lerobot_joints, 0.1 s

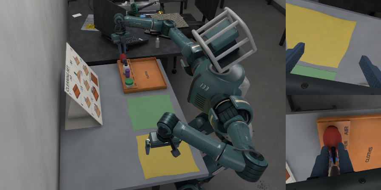R joints 115 76 -107 69 -78 103 -107, 416 -553 115, -5 17 -98, -98 -19 2, 17. L joints 141 69 -123 115 -60 89 -47, 369 283 173, 0 -20 -98, 100 1 0, 106. Torso joints 265. Base. Camera 594 963 1107, -15 -73 -67, -98 19 2
{"right_j1.pos": 114.8, "right_j2.pos": 76.1, "right_j3.pos": -107.0, "right_j4.pos": 68.6, "right_j5.pos": -77.8, "right_j6.pos": 102.9, "right_j7.pos": -107.4, "right_grip.pos": 15, "left_j1.pos": 141.4, "left_j2.pos": 69.0, "left_j3.pos": -123.2, "left_j4.pos": 115.3, "left_j5.pos": -59.5, "left_j6.pos": 89.1, "left_j7.pos": -46.6, "left_grip.pos": 96, "t1.pos": 265.2, "forward.pos": 0.0, "left.pos": 0.0, "turn_left.pos": 0.0}

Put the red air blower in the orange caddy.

{"right_j1.pos": 116.5, "right_j2.pos": 75.1, "right_j3.pos": -105.8, "right_j4.pos": 67.2, "right_j5.pos": -78.2, "right_j6.pos": 105.8, "right_j7.pos": -107.3, "right_grip.pos": 19, "left_j1.pos": 135.1, "left_j2.pos": 69.4, "left_j3.pos": -123.6, "left_j4.pos": 112.2, "left_j5.pos": -63.7, "left_j6.pos": 85.8, "left_j7.pos": -51.5, "left_grip.pos": 64, "t1.pos": 265.7, "forward.pos": 0.0, "left.pos": 0.0, "turn_left.pos": 0.0}
